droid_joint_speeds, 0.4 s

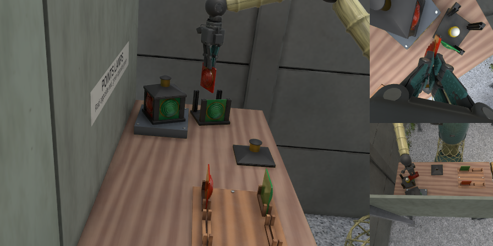R joints 143 32 29 84 -43 -75 75, 816 -337 1147, 0 1 -100, -81 -59 -1, 3. Torso joints 591. Base. Camera 718 1209 1572, 10 -90 -41, -99 -15 8

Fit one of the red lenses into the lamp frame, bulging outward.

[-0.15, 0.07, -0.14, -0.31, 0.02, -0.01, 0.10, 1.00, 0.002, 0.000, 0.000, 0.000]
